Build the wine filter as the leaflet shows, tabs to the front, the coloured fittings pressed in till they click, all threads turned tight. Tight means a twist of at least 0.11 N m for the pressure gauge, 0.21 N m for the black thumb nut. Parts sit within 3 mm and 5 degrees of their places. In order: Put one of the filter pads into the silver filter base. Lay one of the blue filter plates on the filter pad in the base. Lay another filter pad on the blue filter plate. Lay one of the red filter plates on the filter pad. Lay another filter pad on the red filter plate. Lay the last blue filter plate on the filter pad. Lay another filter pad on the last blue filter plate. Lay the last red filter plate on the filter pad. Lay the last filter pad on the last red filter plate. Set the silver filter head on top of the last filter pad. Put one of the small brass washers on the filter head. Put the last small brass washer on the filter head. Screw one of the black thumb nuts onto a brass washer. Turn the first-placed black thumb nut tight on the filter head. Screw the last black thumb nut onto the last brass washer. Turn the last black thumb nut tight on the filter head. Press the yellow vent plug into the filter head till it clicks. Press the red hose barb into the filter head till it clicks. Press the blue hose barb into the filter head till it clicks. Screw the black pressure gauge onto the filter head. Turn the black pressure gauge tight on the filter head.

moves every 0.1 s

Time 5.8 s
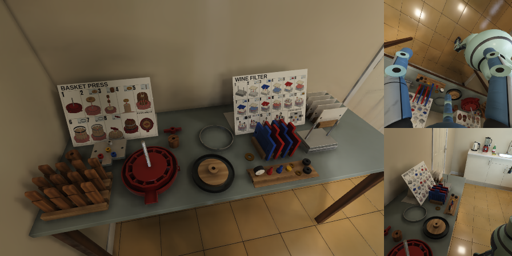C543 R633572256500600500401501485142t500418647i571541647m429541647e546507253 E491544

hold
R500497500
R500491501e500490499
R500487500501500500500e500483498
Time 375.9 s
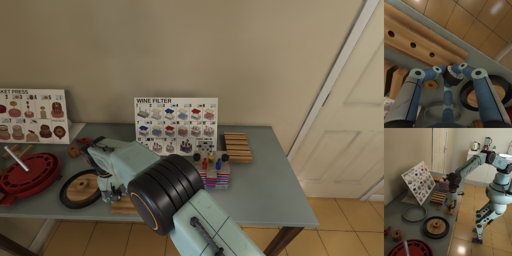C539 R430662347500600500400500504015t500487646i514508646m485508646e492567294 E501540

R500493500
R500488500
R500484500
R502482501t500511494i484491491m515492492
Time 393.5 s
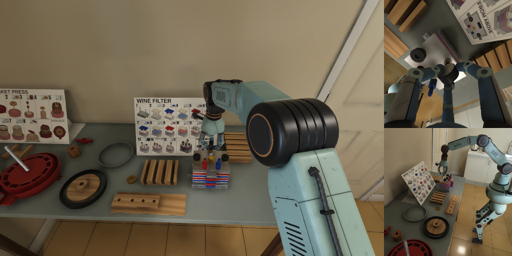C539 R523633389500600500596500527023t500484646i522513646m485508647e541544307 E501540

R499499500500554500500
R499500500501554499500
R499500500501554499500
R499500500500554500500i490494495m513489492
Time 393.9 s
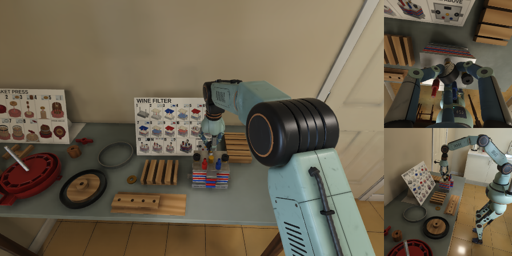C539 R523633389500600500586500449024t500484646i522513646m485509647e541544307 E501540

R500500501500555500500
R500500501500551500500t500508496i492495496m510491494
R499499500500531500500t500503499i497498499m504497498
Rt500499500i501500500m499501500
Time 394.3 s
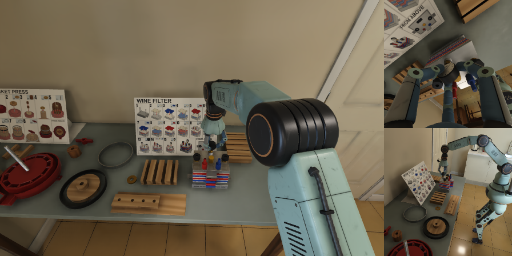C539 R523633389500600500543500410025t500483646i524513646m485509647e541544307 E501540

Rt500497500i502502500m497501500
R500500500t500495500i503503500m495502500
Rt500483500i511507500m485508499
Rt500486500i510506500m487507499
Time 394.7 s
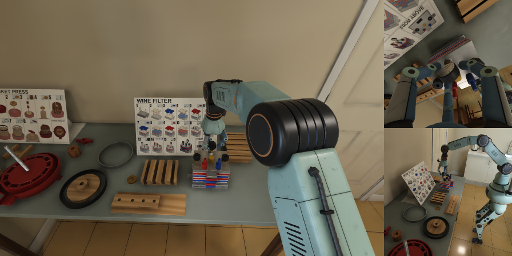C539 R523633389500600500543500410045t500472647i530518646m476514647e541544307 E501540

Ri505502500m491505500
Ri497498500m497501500
Ri495497500
hold
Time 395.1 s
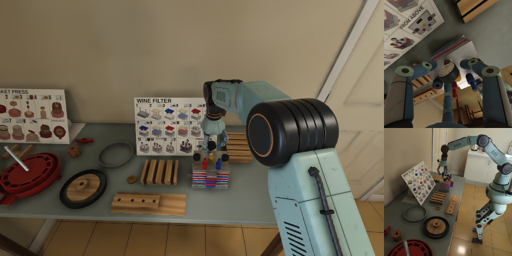C539 R523633389500600500543500410052t500467646i530518646m471517647e541544307 E501540

hold
hold
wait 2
R500500500500496500500
R500500500500476500500
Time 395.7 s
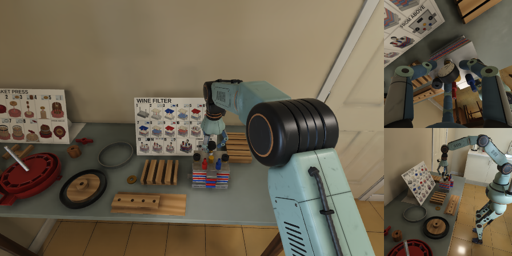C539 R523633389500600500550500413051t500467646i529517646m471517647e541544307 E501540

R500500500500454500500
R500500500500445500500
R500500500500442500500
R500500500500442501500
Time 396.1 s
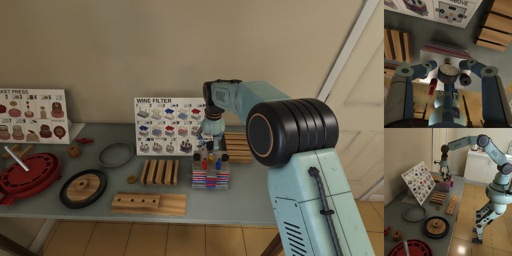C539 R523633389500600500597500477051t500467646i529517646m471517647e541544307 E501540

R500500500500442501500
R500500500500442500500
R500500500500442500500
R500500500499442500500
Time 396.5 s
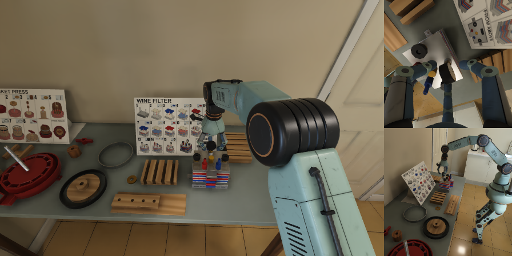C539 R523633389500600500580500560051t500467646i529517646m471517647e541544307 E501540

R500500500499441500500
R500500500500442500500
R500500500500442501500
R500500500500442500500
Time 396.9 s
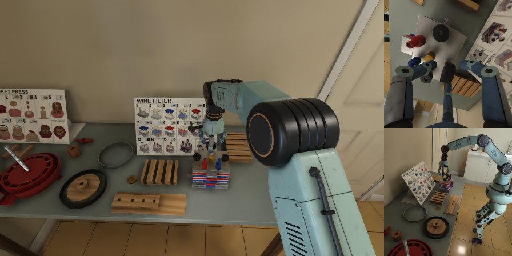C539 R523633389500600500505500600051t500467646i529517646m471517647e541544307 E501540

R500500500500442500500
R500500500499443500500
R500500500499443500500
R500500500500442500500
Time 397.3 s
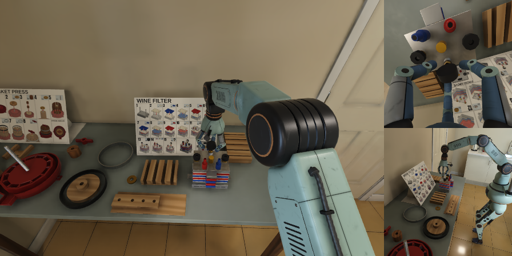C539 R523633389500600500427500569051t500467646i529517646m471517647e541544307 E501540

R500500500500442500500
R500500500500441500500
R500500500500441500500
R500500500500442500500
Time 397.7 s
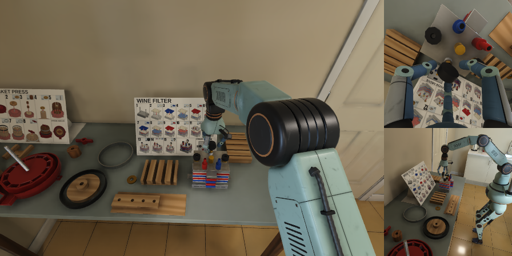C539 R523633389500600500401500488051t500467646i529517646m471517647e541544307 E501540

R500500500499443500500t500505500i496498500m504498500
R500500500499442500500
R500500500500446500500i496498500m504498500
R500500500500467500500t500505500i496498500m504498500
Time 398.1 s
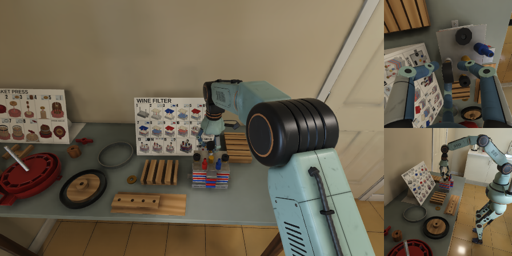C539 R523633389500600500440500420042t500471646i525515646m475515647e541544307 E501540

R500500500500488500500i496497500m504498500
Rt500505500m504498500
Rt500505500i496497500m504497500
Rt500504500i496498500m499500500
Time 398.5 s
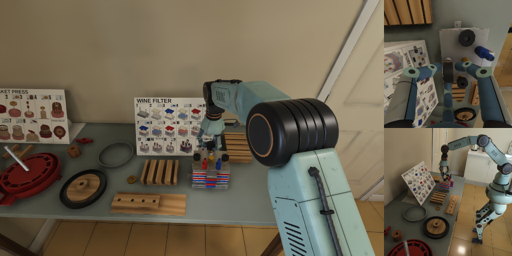C539 R523633389500600500443500418032t500478646i521512646m477513647e541544307 E501540

Rt500504500i496498500m499500499
Rt500504500i496498500
Rt500504500i496498500
Rt500505500i496498500
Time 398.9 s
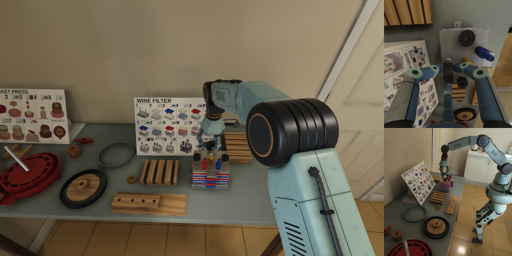C539 R523633389500600500443500418027t500482647i516510647m476514646e541544307 E501540

Rt500499500i496498500
Rt500502499i498498499m502499500
Rt500506497i493495496m508496497
Rt500509496i491494495m510494496
R500500500500504500500
R500499500500524500500m508495497
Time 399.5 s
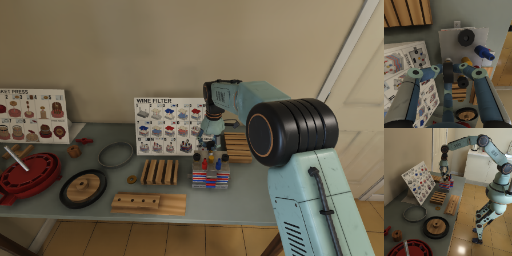C539 R523633389500600500438500422024t500483646i515509646m478513646e541544307 E501540

R500499500500546500500
R500499500501556500500i490494495
R500499500501558500500t500509496i489494494m510494496
R500499500500558500500t500510495i488493493m511493495
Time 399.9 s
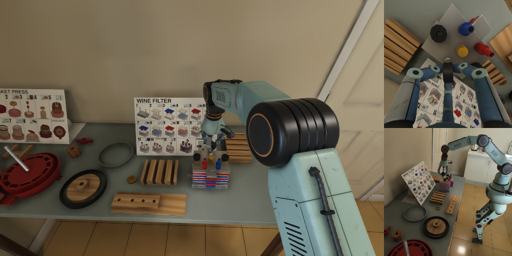C539 R523633389500600500400500494023t500483646i515508646m478513646e541544307 E501540

R500499500500557500500
R499499500500557500500
R499499500500558500500m510493495
R499499500500558500500
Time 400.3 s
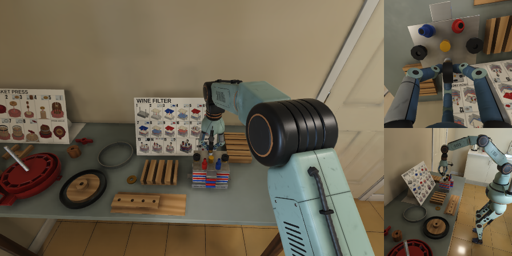C539 R523633389500600500431500572023t500483646i514508646m478512646e541545307 E501540

R499499500501558500500
R499499500501558500500
R499499500500558500500
R499499500500558500500
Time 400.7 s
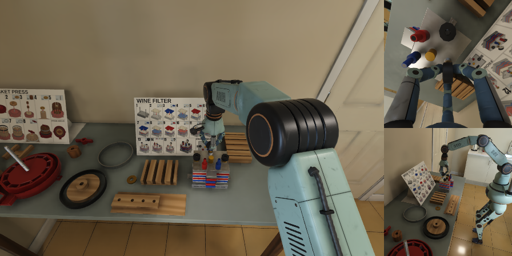C539 R523633389500600500511500599023t500483646i514508646m478512646e541544307 E501540

R499499500500558500500
R499499500501558500500
R499499501501558499500
R499499501500558500500
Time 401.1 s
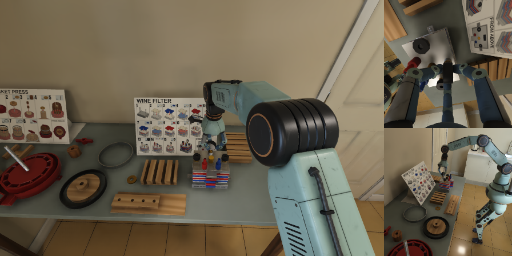C539 R523633389500600500583500555023t500483646i514509646m477512646e541544307 E501540

R499499501500558500500i490492494m512494495
R499499501500557500500
R499499501501558499500
R500499501501559499500
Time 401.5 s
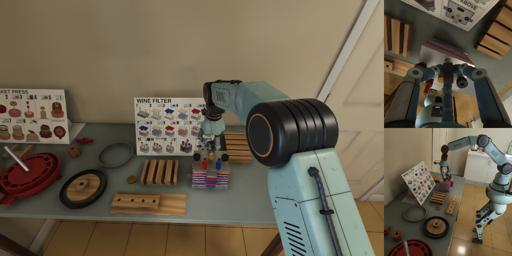C539 R523633389500600500596500472023t500484646i514509646m478513646e541544307 E501540

R500499501501558500500
R500499501500558500500
R500499501500554500500t500507497i492493495m509494496
R500499501500534500500t500502499i497498499m503498499
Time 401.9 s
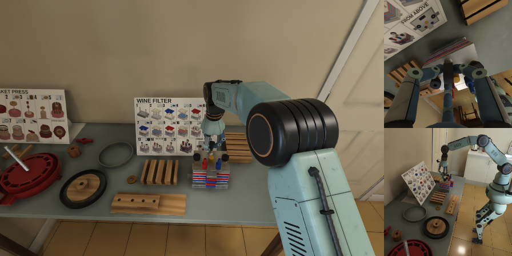C539 R523633389500600500547500412024t500484646i515509646m478513646e541544307 E501540

Rt500499500i501500500m499500500
Rt500497500i502501500m497501500
Rt500495500i504502500m496502500
Rt500484500i514507500m489506500
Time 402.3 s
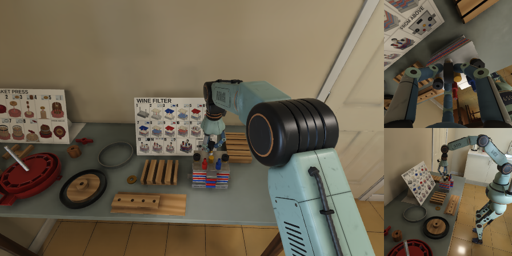C539 R523633389500600500543500410032t500479646i518511646m474515646e541544307 E501540

Rt500486500
Rt500491500i509505500m496502500
Rm503498500
hold
